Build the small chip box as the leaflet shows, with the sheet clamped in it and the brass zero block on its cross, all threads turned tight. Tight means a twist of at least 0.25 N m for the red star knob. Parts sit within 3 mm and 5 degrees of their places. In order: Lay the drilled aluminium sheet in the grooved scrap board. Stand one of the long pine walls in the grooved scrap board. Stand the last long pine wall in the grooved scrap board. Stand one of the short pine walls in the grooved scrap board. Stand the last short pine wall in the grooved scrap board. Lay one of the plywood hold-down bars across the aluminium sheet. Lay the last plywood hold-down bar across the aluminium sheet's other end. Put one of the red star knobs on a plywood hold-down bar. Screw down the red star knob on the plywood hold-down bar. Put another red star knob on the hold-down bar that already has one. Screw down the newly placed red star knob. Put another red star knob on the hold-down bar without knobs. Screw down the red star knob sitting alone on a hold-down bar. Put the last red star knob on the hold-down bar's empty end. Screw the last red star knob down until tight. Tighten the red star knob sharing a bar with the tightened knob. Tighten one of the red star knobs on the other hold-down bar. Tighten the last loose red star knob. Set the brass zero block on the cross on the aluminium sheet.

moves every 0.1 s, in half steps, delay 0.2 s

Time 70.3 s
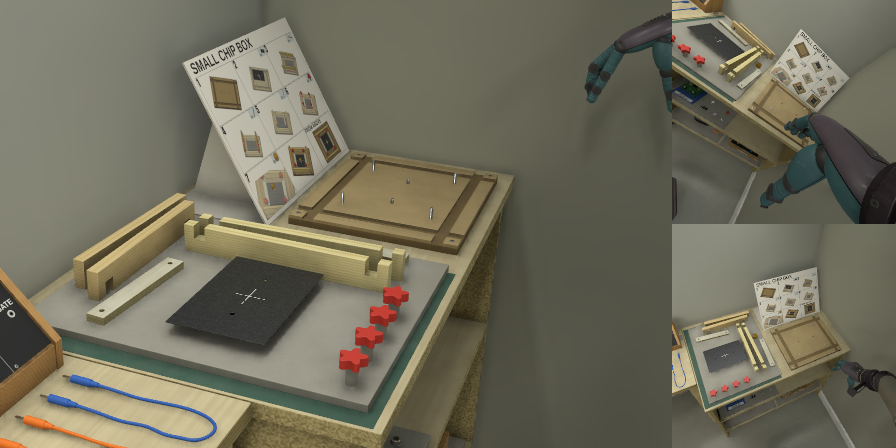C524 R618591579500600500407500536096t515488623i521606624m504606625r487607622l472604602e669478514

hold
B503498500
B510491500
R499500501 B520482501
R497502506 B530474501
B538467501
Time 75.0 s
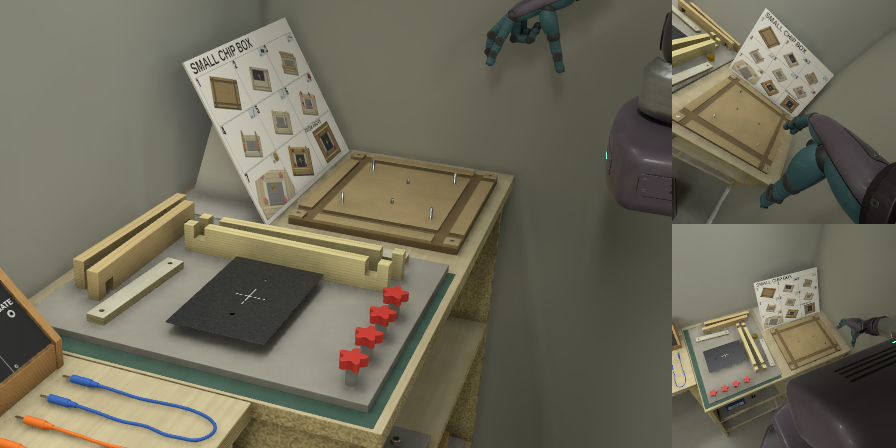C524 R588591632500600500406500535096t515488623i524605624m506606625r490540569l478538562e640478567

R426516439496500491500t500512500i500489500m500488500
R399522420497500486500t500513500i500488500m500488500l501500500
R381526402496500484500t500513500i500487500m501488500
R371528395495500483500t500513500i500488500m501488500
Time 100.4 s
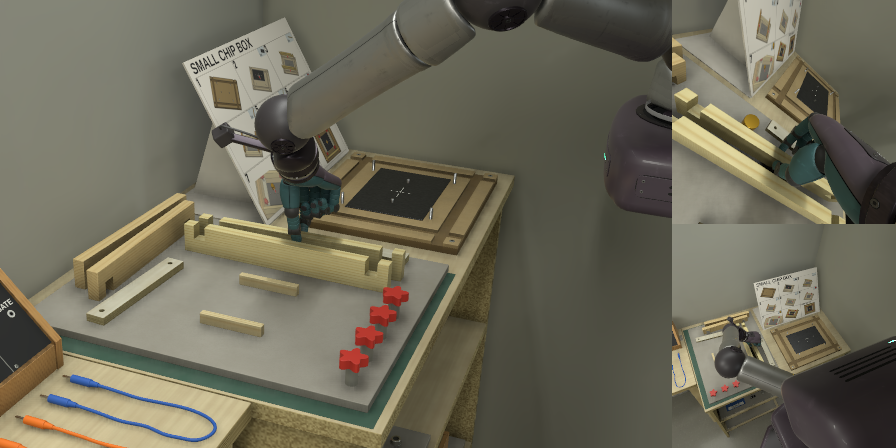C524 R495642561500600500533500594006t515531624i515562625m506543574r490540566l479539560e547536495

R504452505i502489497m500500497r500500497l501500497
R506424521499490503500m500500497r500500497
R511410543496476501500m500500497r500500497l500500498
R517426575493460503500m500500497r500500497l500500498
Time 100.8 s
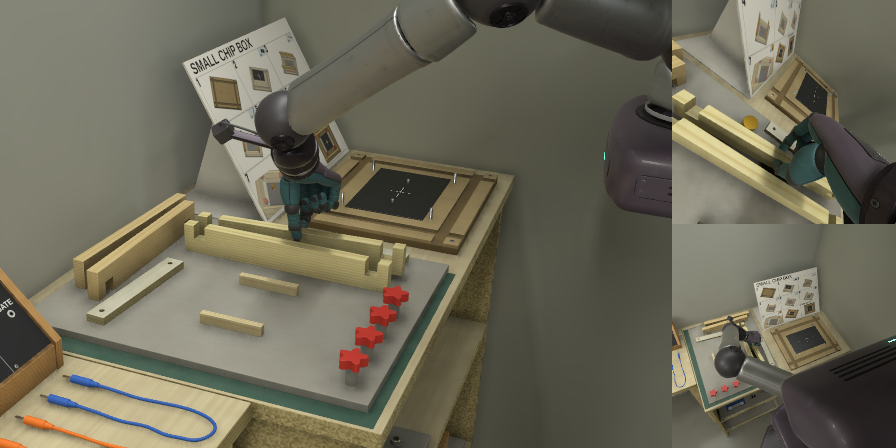C524 R495640561500600500533500594005t515533624i516561625m506544571r490540562l479539556e548535495

R523454599490446502500
R527480614489438500500i501489496m500500497r500501497l500501498
R526492619489434500500
R526496619489434500500m500500497
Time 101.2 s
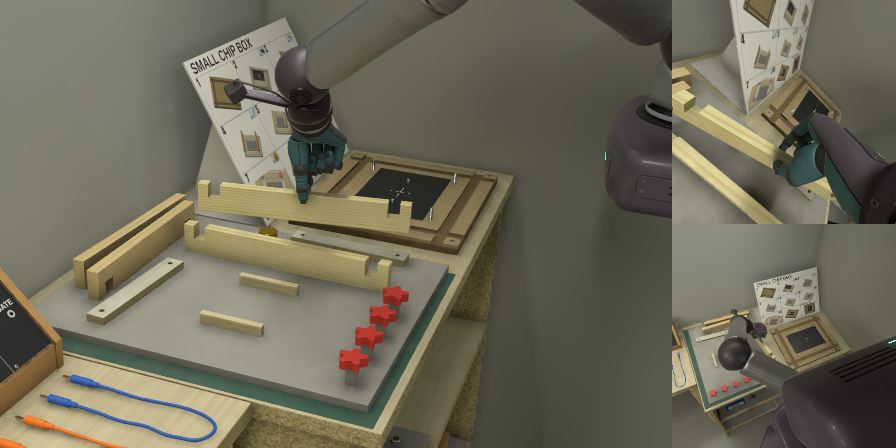C524 R497628571499600497515503599005t515533624i516561625m506544567r491540559l479539553e550521500

R526498619488432498500
R526500619490432497500m500501498r499501499l500501499
R524498620490432497500
R524498620490432496500
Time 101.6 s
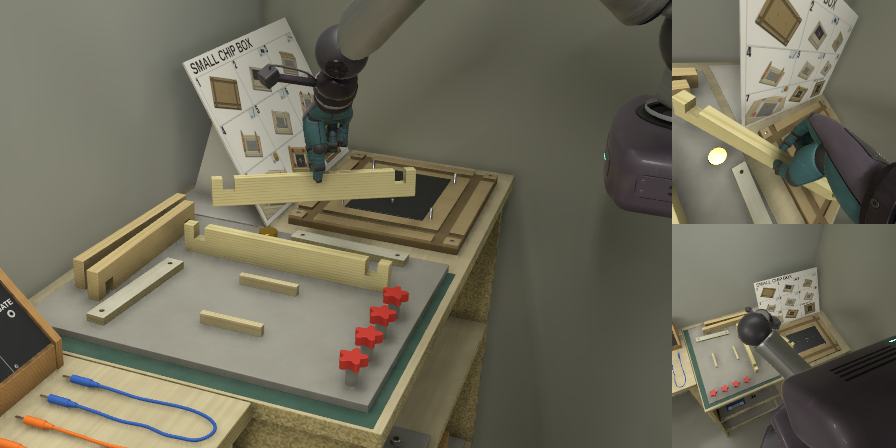C524 R501628590503599490478510597005t515533624i516561625m507544564r491541557l479540552e550510522

R523496620490432496500
R525496621491432495500r500502499
R523494622491434495500
R523494622493434494500
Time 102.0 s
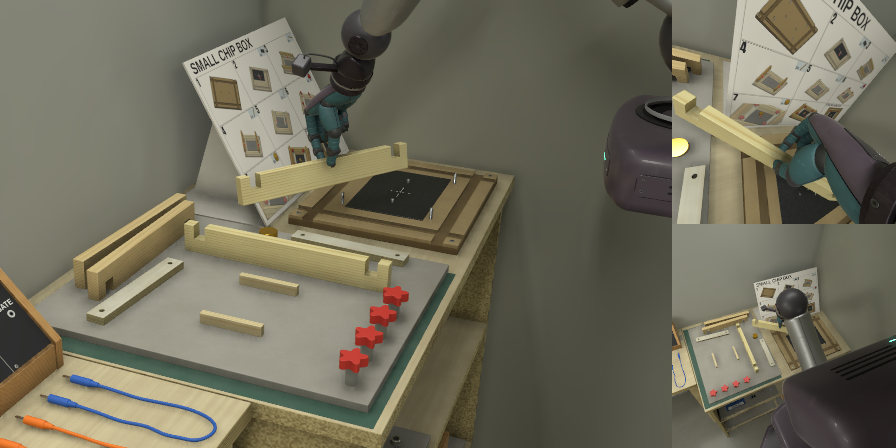C524 R505628608510599486444517581005t515533624i516561625m507545563r490542556l478541551e558503557

R524500620493434492500
R524524607493440494500
R521548589496450495500
R514562557497468497500
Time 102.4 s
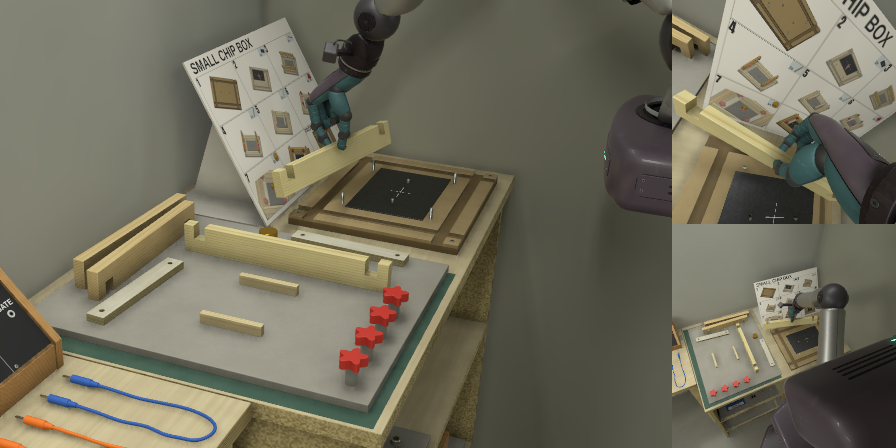C524 R508628628519597488419523554005t515533624i516561625m507545563r490543556l478541551e575508588

R508560529
R503540507
hold
hold
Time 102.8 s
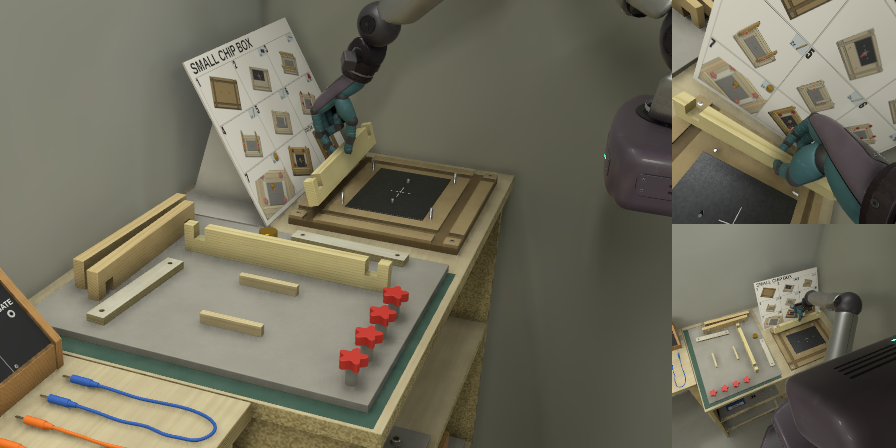C524 R510637640524597490410526534005t515533624i516561625m507545563r490543556l478541551e582522603

hold
hold
hold
hold
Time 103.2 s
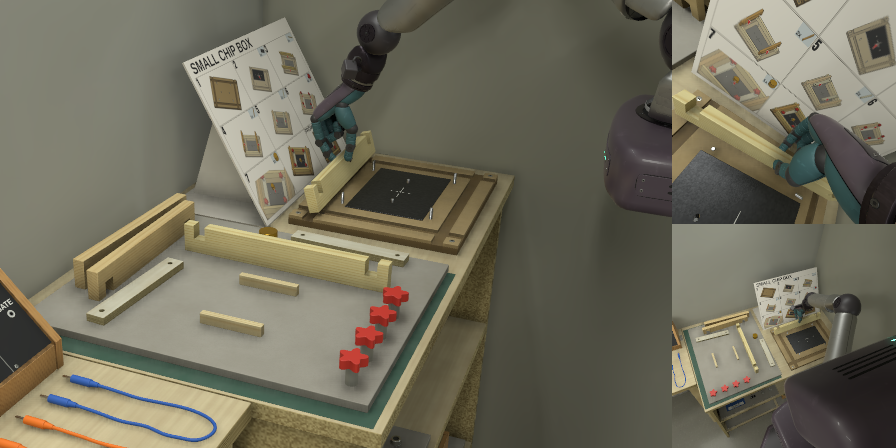C524 R511639640524597491410526534005t515533624i516561625m507545563r490543556l478541551e582524604

R500498496
hold
hold
hold
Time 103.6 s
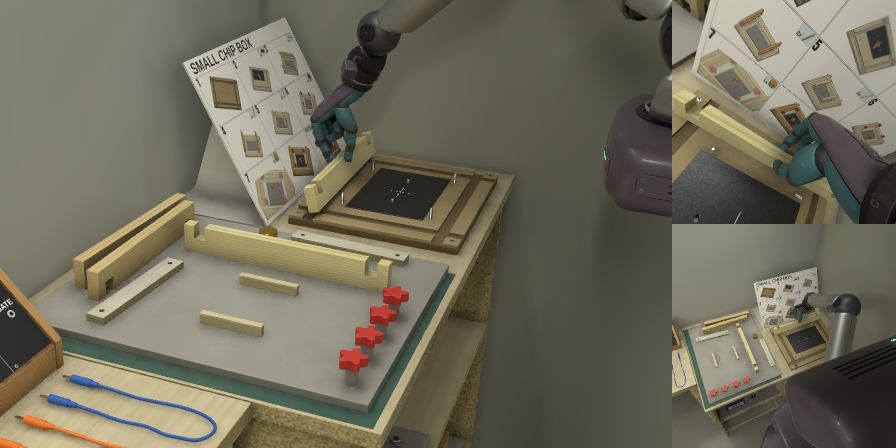C524 R511639640524597491410526534005t515533624i516561625m507545563r490543556l478541551e582524604

hold
hold
hold
hold
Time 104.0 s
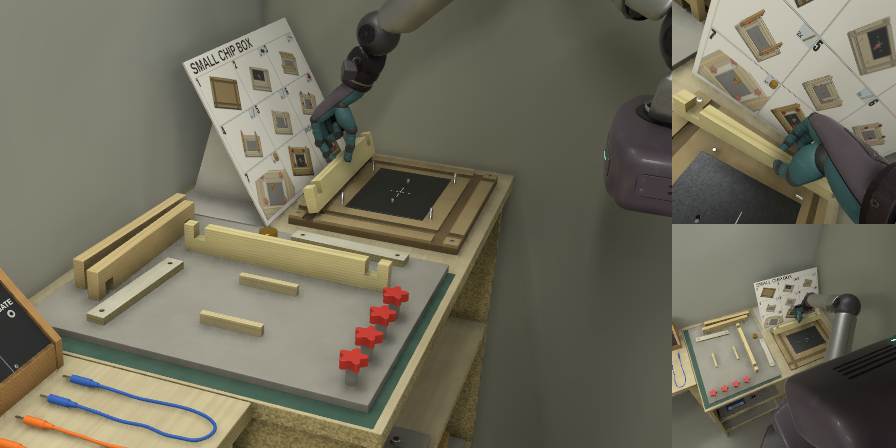C524 R510639640524597491410526534005t515533624i516561625m507545563r490543556l478541551e581524604

R504500500499500503500
R505504502500500504500
R505508502
R501508502499500503500
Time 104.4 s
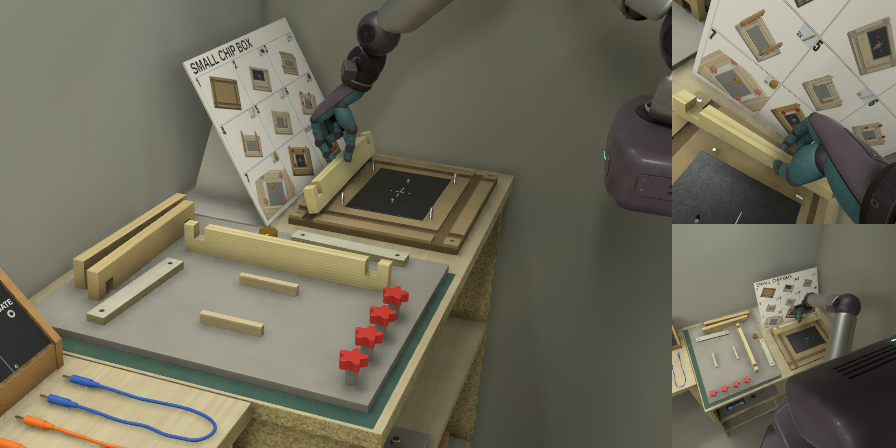C524 R510639640524597491410526534005t515533624i516561625m507545563r490543556l478541551e582524604

R498506501499500503500
R496502501502500506500
R499500498504500511500
R505498496507500519500
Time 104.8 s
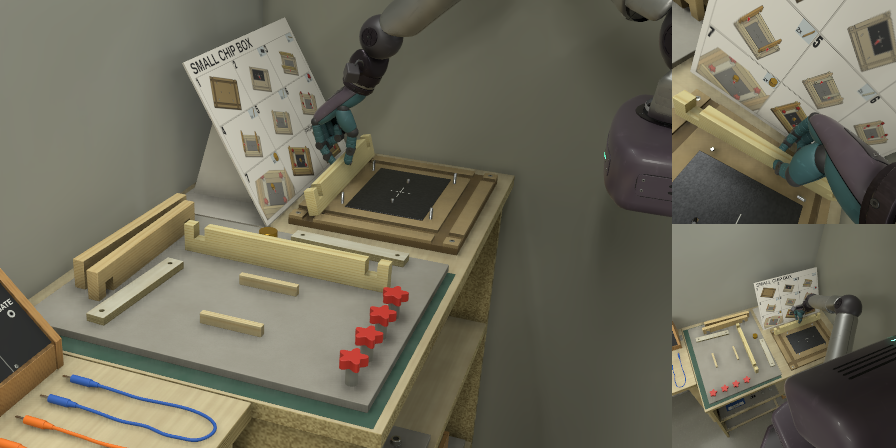C524 R511641640522597490409524534005t515533624i516561625m507545563r490543556l478541551e583526605

R510498494508500525500
R515498494509500529500
R517500493511500528500
R517502493510500526500
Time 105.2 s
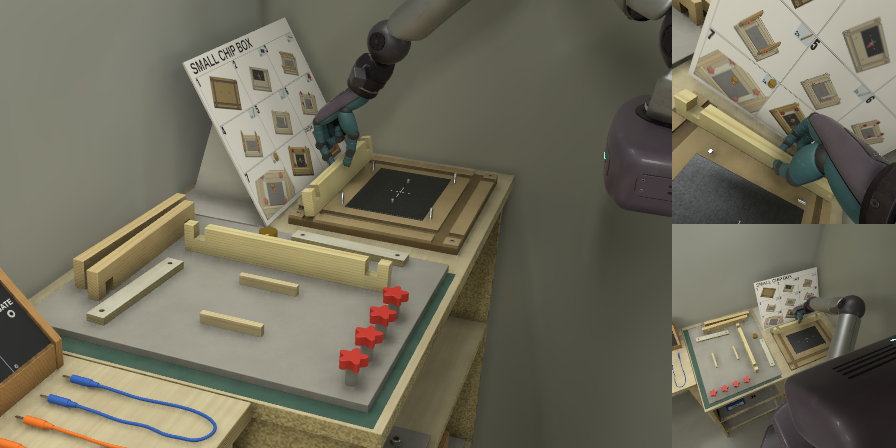C524 R510641640514599493407515535005t515533624i516561625m507545563r490543556l478541551e586525607

R512502493507500519500
R507504495
hold
hold
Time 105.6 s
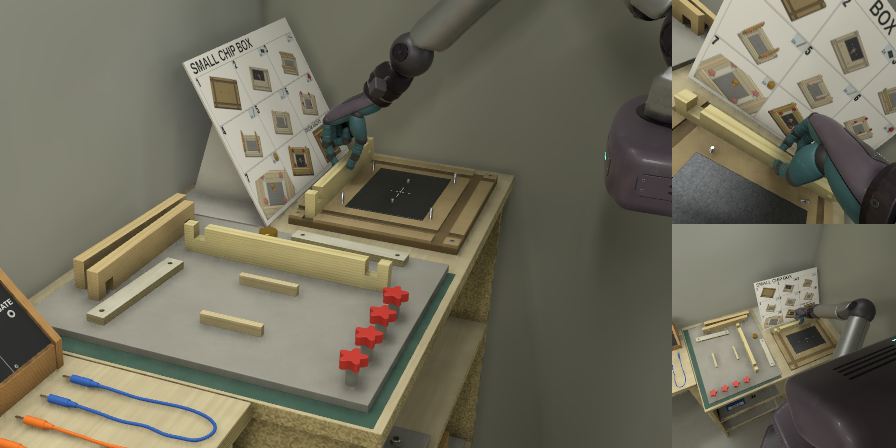C524 R512642640500600499406500535005t515533624i516561625m507545563r490543556l478541551e595525610

hold
Rt501509498i501492498
Rt500503499i500497499
Rt500499500i500501500
Rt500497500i500503500
Rt500496500i500505500
hold
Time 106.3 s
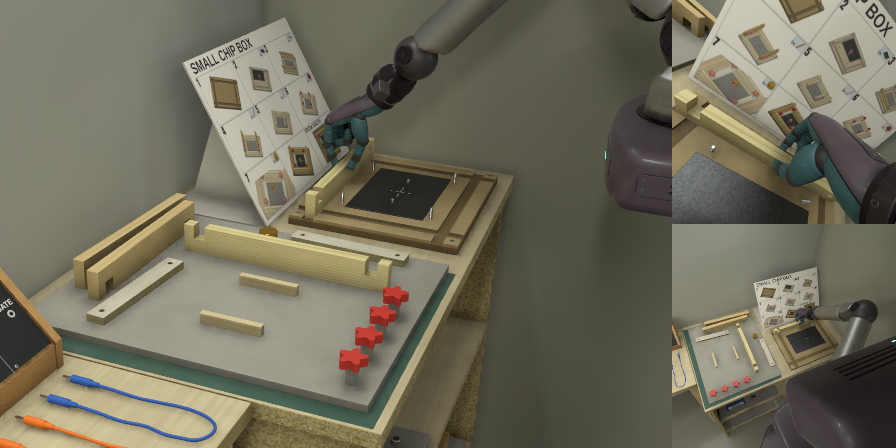C524 R512642640498600499406498535007t515532624i515561625m507545563r490543556l478541551e596526611

Rt500497500m500500502r500499502l500499502
Rm500500506r500496504l501497503
Ri500501500r500499505l500498505
Rt501499500m500500505r500499503l500499503
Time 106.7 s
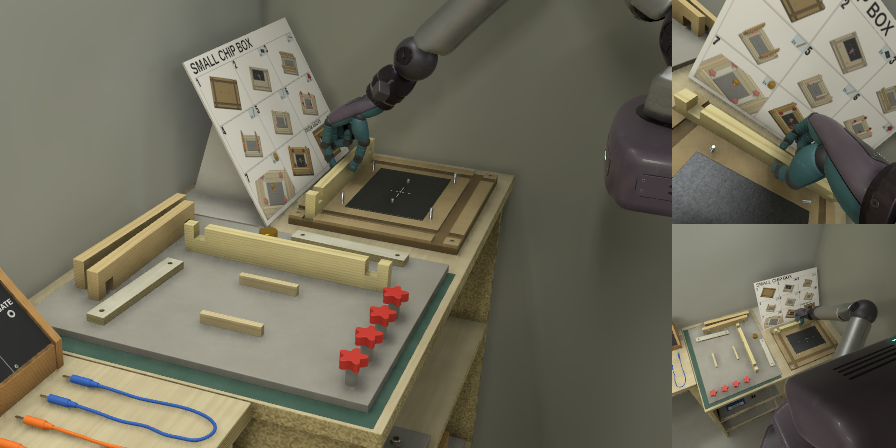C524 R512642640498600499406498535013t515528624i515566625m507545563r490543556l478541551e596526611

R501496497t501498500i500501500r500501505l500500502
R502480495500498500500m500500502l501500502
R498464486500492500500t500499500m500500502
R490456454500476500500m500500502r500500502
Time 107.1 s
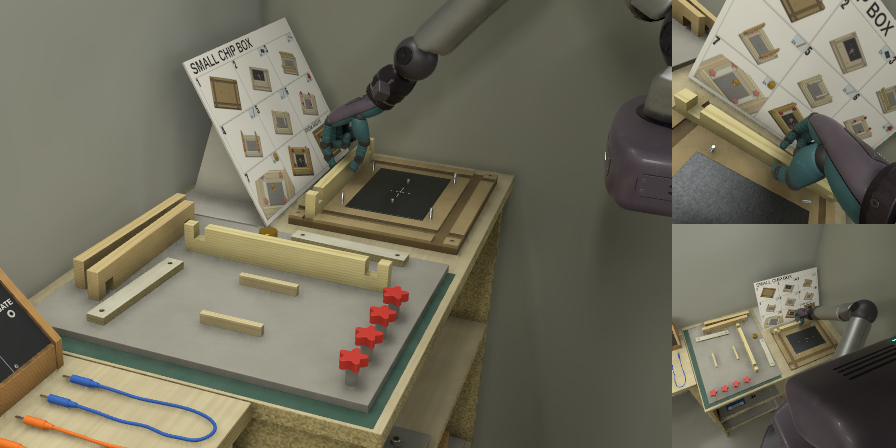C524 R512642640498600499406498535015t515526624i515567625m507544570r490541561l478539556e596526611

R480460418500458500500m500500502l500500502
R472476382500442500500m500500502r500499501
R465488361500430500500r500499501
R463496349500424500500l500500501
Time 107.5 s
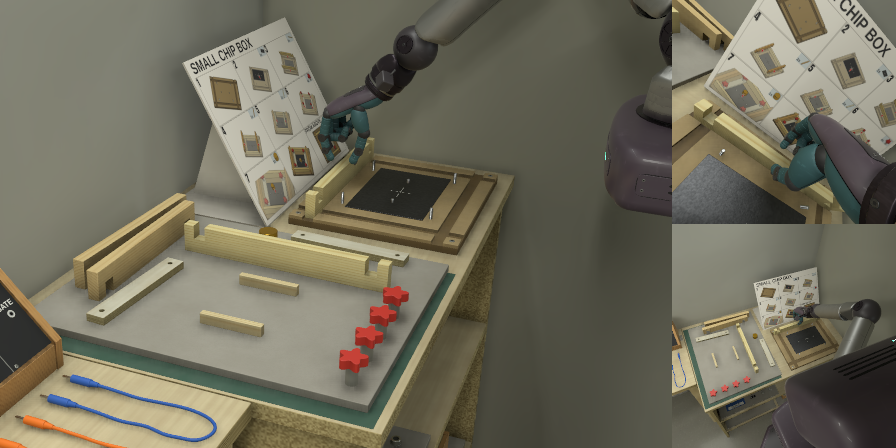C524 R511637634498600499403498525016t515525624i515568625m507544572r490541565l479539558e599523611

R460498348502420499500m499499501
R461498345500420500500
R461498345500420500500e464558508
R461498345500422500500e451558501
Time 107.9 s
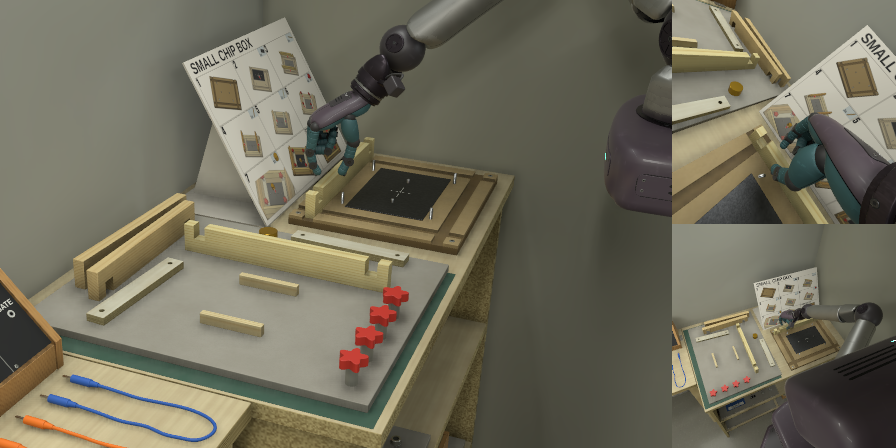C524 R505636611499600499401499485016t515525624i516568625m507544573r490540566l478539559e600528613

R461500345500420500500e439556492
R461500345500420500500e424558483
R462500347500422500500e413554472
R464500357500428500500e410550465
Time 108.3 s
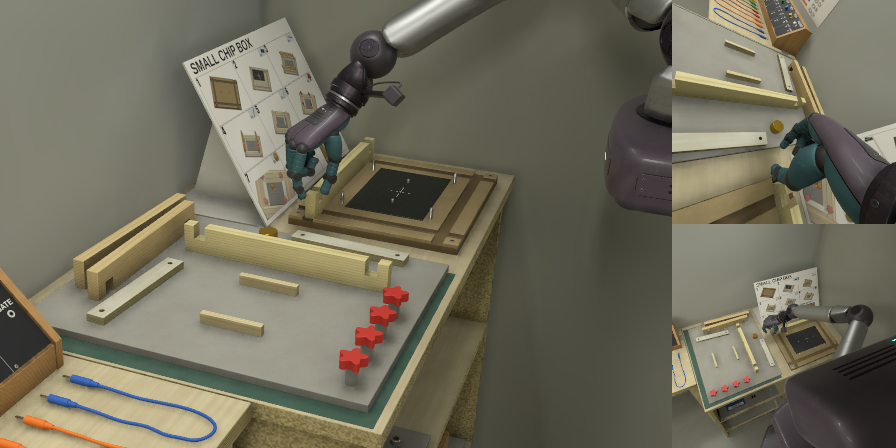C524 R498636586500600499418499443015t515525624i516568625m506543574r490540566l478539559e593537614

R468500373500436500500e415544461
R476500398500448500500
R483498427500462500500
R491498456500478500500
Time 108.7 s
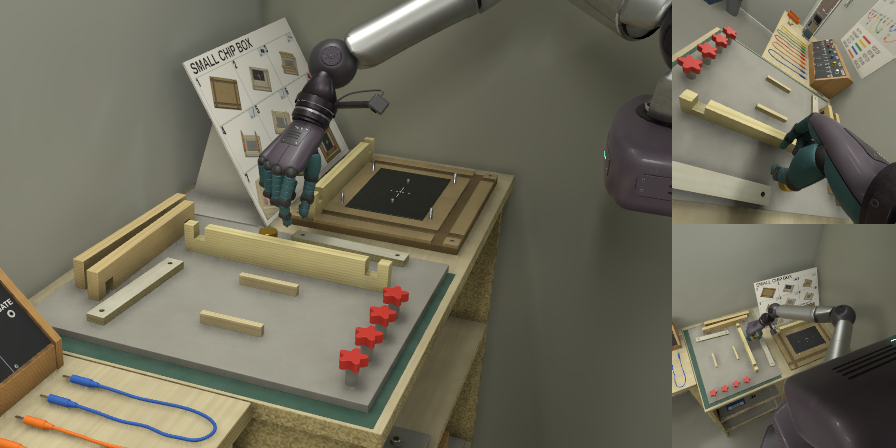C524 R492636562500600500448500414015t515525624i516568625m506543574r490540566l478539559e579545609

hold
hold
R501498497
hold
